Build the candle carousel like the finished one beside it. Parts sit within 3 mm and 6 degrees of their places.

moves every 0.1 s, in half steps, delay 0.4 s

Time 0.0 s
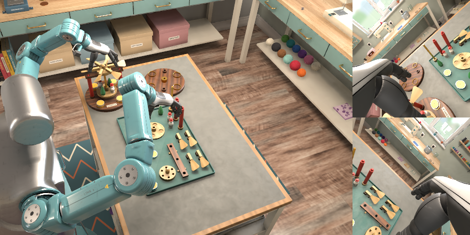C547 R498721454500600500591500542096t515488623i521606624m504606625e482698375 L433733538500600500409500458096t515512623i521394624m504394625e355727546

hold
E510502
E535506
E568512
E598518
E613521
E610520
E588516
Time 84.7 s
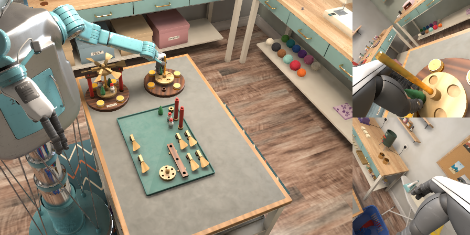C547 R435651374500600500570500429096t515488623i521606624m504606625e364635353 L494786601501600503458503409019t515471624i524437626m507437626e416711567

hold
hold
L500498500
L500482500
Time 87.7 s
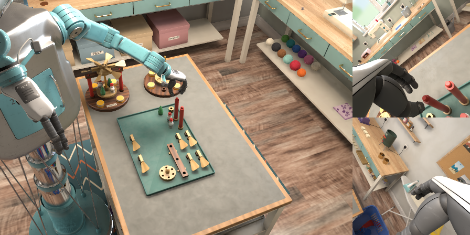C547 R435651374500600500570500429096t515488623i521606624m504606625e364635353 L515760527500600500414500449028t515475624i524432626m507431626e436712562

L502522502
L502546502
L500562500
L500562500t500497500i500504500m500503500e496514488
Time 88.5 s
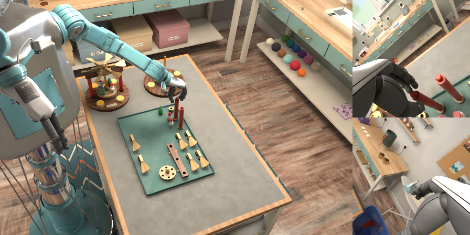C547 R435651374500600500570500429096t515488623i521606624m504606625e364635353 L515771527500600500414500449027t516475624i524433626m507432626e435715559

Lt500500501i500500501m500501500
L500500500t500498500i500502500m500501500
Lt500495499i499503499m500503499
Lt500496500i500506499m500504500
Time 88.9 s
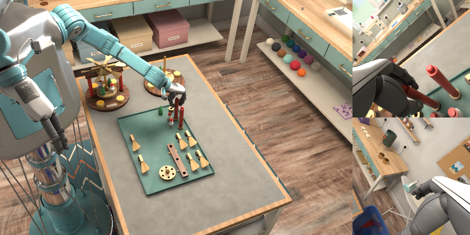C547 R435650374500600500570500429096t515488623i521606624m504606625e364635353 L515776527500600500414500449019t515470624i524437625m506436625e435716558

Lt500496500i500505500m500504500
Lt500503501i500498501m500503501
Lt500499500i500499500m500499500
Lt500495498i499502499m500501499
Lt501492498i499504499m500502499
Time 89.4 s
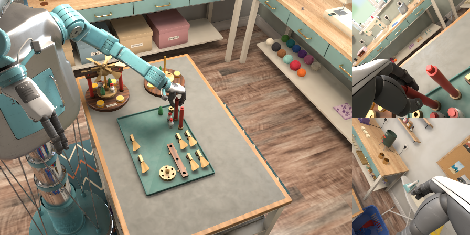C547 R435651374500600500570500429096t515488623i521606624m504606625e364635353 L515776527500600500414500449014t515468624i524440625m507438625e435716558

Lt500496499i500503499m500502499
Lt500496499i500503499
L500490500t500495499m500502499
L500476500t501494498
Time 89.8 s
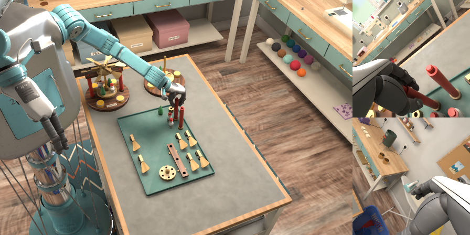C547 R435651374500600500570500429096t515488623i521606624m504606625e364635353 L515776527500600500414500449013t515467624i524439625m507439625e435716558

L512468502t501493498i499503499m500503499
L530468506i499504499
L554468515500498500500
L576464527500496500500
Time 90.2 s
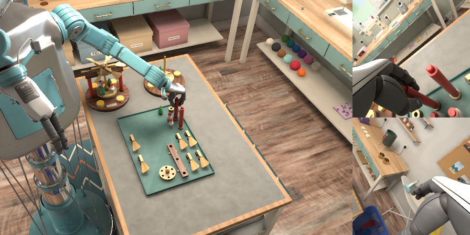C547 R435651374500600500570500429096t515488623i521606624m504606625e364635353 L515774527500600500414500449012t515467624i524440625m507439625e435715559

L582460541500494500500t501493498m499504499
L571460553500494500500e546468502
L549464565500494500500e526466514
L527470578500494500500t501492498e506470522
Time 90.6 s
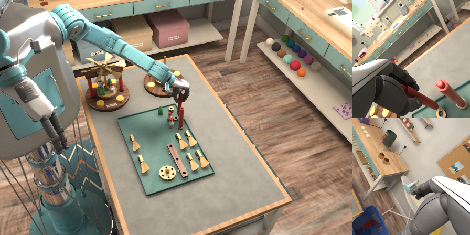C547 R435651374500600500570500429096t515488623i521606624m504606625e364635353 L523768529500600500414500449012t515467624i524440625m507439625e442713558

L501478588500492500500i499505498e482478530
L477482594500492498500
L459486596502492498500
L449490597502490500500t501491497m500504498
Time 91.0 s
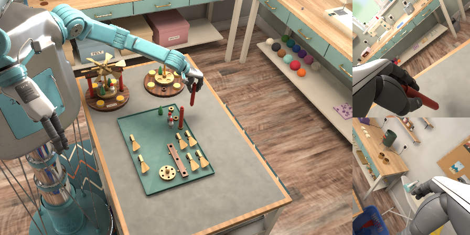C547 R435651374500600500570500429096t515488623i521606624m504606625e364635353 L536760541500600500417500445012t515467624i524440625m506440625e448706560

L445492595500490500500
L445494595500490500500
L445494595502492500500e442488525
L445494595502492500500e446484523
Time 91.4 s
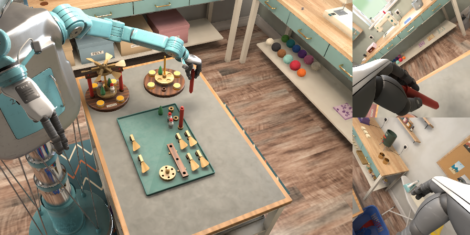C547 R435651374500600500570500429096t515488623i521606624m504606625e364635353 L529757563500600500421500439011t515467624i524440625m506440625e438704567

L445494595500490500500
L445498595500490500500
L445504595500492500500
L447512595502492500500e464502502
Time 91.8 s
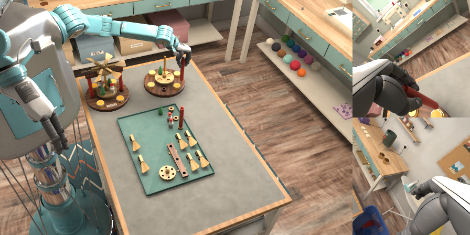C547 R435651374500600500570500429096t515488623i521606624m504606625e364635353 L519755581500600500424500435011t515467624i524440625m506440625e425702572

L453524582502494500500e476514492
L461540564e486516490
L474544542500498500500e496512492
L486540522
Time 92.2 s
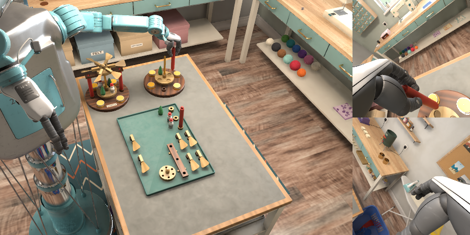C547 R435651374500600500570500429096t515488623i521606624m504606625e364635353 L507755601501600500428500430011t515467624i524440625m506440625e416701574

L496526508
hold
L500504500
hold
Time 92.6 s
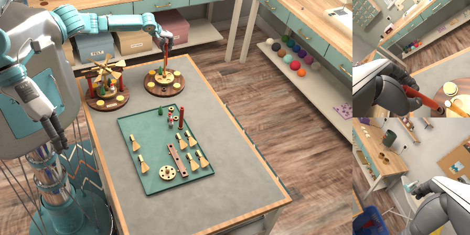C547 R435651374500600500570500429096t515488623i521606624m504606625e364635353 L500764613500600500430500429011t515466624i524440625m506440625e415704572

L500500500
L500500500
L500510500502500500500
L500520498
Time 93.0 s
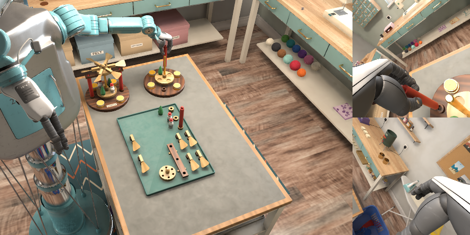C547 R435651374500600500570500429096t515488623i521606624m504606625e364635353 L500766613500600500430500429011t515466624i524440625m506440625e415704572

L500526498502500500500t500491498
L500524500
L500522500
L500518500
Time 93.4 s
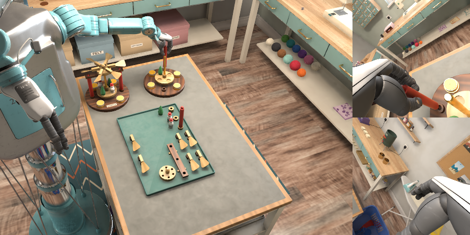C547 R435651374500600500570500429096t515488623i521606624m504606625e364635353 L500768613500600501430501429011t515466624i524440625m506440625e415705571

hold
hold
L500500500
hold
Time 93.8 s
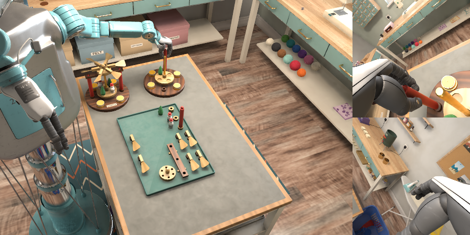C547 R435651374500600500570500429096t515488623i521606624m504606625e364635353 L500773613500600501430501429011t515467624i524440625m506440625e416707570

hold
Lt500496499i500503499m500502499
Lt500499500i500501500m500501500
Lt500501500i500499500m500499500
Lt500502500i500498500m500498500
Lt500502500i500497500m500497500
Lt500503500i500497500m500497500
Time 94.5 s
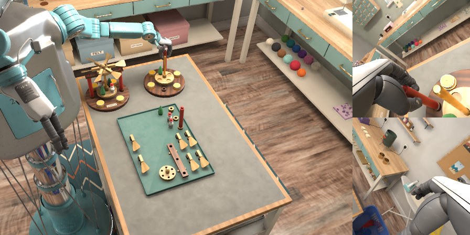C547 R435651374500600500570500429096t515488623i521606624m504606625e364635353 L500773613500600501430501429014t515468624i524439625m506439625e416707569

Lt500504500i500496500m500496500
hold
Li500497500
Lm500499500
L500488500
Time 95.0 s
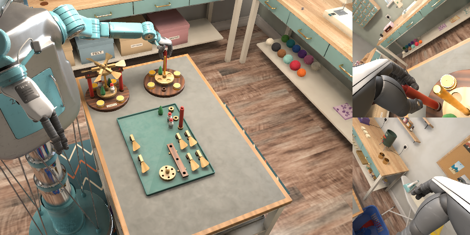C547 R435651374500600500570500429096t515488623i521606624m504606625e364635353 L500773613500600501430501429020t515471624i524436625m506436625e416707569

L500466500
L500436494m500499500
L502408486
L502402474498500498500e478482512
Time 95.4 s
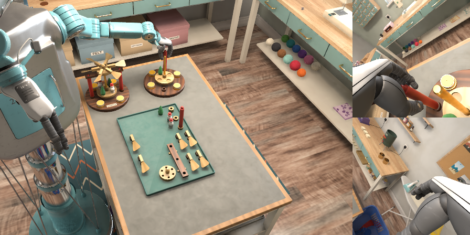C547 R435651374500600500570500429096t515488623i521606624m504606625e364635353 L500772613500600502430501429024t514473624i524433625m506434625e416707570

L504412460498502496500e480502498
L503434442498502490500t501505500i500495500m500496500
L505460426496504484500
L503488412494504476500
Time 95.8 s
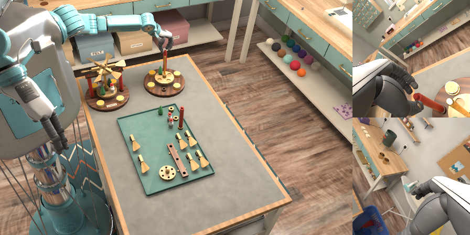C547 R435651374500600500570500429096t515488623i521606624m504606625e364635353 L500755610501600501430502429025t514473624i524433625m506433625e412703573

L503514400492506468500
L503532394492506466500
L505542392494506470500
L507546392498506480500
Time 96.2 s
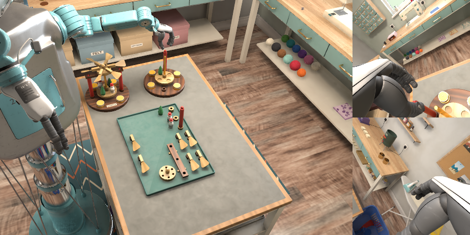C547 R435651374500600500570500429096t515488623i521606624m504606625e364635353 L501746596512599499429508430033t515477624i524429625m506429625e406708569

L509548392502506494500
L513548392506506510500e516532460
L513546394512506522500e538520484
L513542402516506530500e556520485
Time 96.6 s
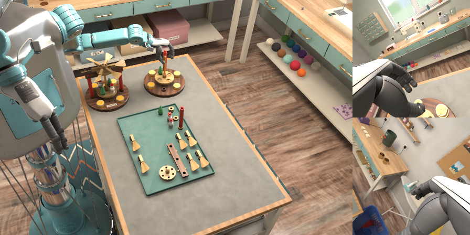C547 R435650374500600500570500429096t515488623i521606624m504606625e364635353 L503755571533594494429521433034t515478624i524428625m506429625e397721553

L513540408516506536500
L513542410516506538500
L513546408516506536500
L511546410512504530500
